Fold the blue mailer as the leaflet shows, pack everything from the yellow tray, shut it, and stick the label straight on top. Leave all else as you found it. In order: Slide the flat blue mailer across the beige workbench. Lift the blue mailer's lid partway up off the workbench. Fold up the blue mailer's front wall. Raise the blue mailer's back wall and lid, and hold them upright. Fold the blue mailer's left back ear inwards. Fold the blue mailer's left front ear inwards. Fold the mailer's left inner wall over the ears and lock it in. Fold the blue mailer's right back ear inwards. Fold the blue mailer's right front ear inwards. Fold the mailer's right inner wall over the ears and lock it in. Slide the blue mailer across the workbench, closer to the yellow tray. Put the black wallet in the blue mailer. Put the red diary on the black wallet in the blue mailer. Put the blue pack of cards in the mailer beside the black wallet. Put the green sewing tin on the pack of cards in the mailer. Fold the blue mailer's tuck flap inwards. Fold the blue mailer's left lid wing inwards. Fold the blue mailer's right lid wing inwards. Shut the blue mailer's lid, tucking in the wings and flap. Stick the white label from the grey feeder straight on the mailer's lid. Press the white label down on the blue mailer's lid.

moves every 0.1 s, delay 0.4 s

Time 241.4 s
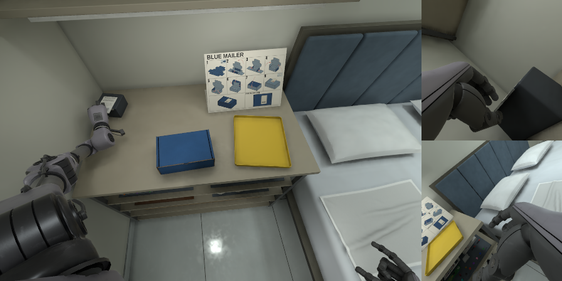C558 R612654248442541570581517557057t515497624i525595626m505543574r489540566l473537560e556642150 L361676409453553570504581442018t515471624i522438625m505438625r489460566l473462560e389622298 E549557

Lt500496500i500505500m500505500
Lt500496500i500502499
Lt500498499i500504498m500501499l500500499
Lt501493498i499507497m500502498r500500498l500500498
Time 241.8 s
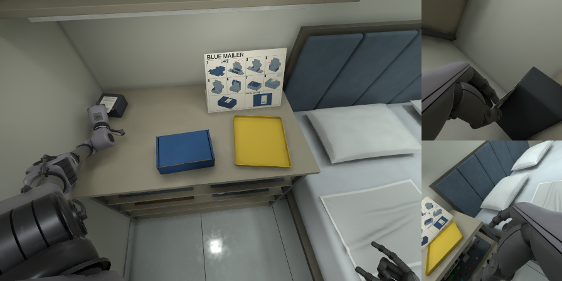C558 R612654248442541570581517557057t515497624i525595626m505543574r489540566l473537560e556642150 L361676409453553570504581442006t515466624i521445626m505445626r489460566l473462560e389622298 E549557

L500501500t501488496i499508497m500504497r500500497l500500497
Lt501486495m500505497
Lr500500497l500500498
Lr500500497l500500498
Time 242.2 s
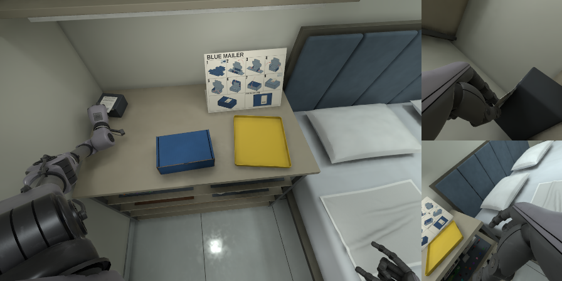C558 R612654248442541570581517557057t515497624i525595626m505543574r489540566l473537560e556642150 L361676409453553570504581442001t515464624i521449626m505449625r489460566l473462560e389622298 E549557

Lt501489496l500500498
Lr500500497l500500498
hold
Lr500499497l500499498
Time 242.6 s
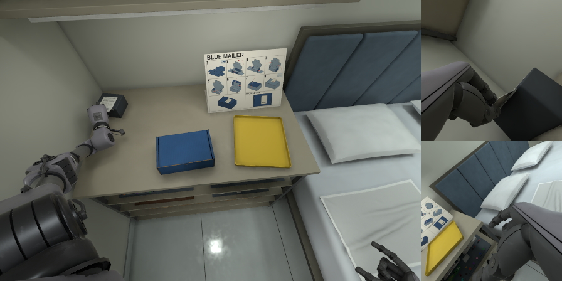C558 R612654248442541570581517557057t515497624i525595626m505543574r489540566l473537560e556642150 L361675410453553571504581442000t515462624i521449626m505451623r489460563l473462557e389622298 E549557

hold
L500501499
L500493501r500499498l500499498
L501484503
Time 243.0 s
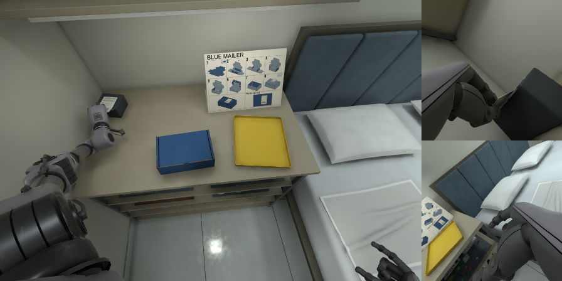C558 R612654248442541570581517557057t515497624i525595626m505543574r489540566l473537560e556642150 L361675410453553571504581442000t515462624i521450626m505451623r489460559l473462554e389622298 E549557

L501477505
L501474507t502488496i500504498r500498499l500499499
L501471510
L502469510
L504465506
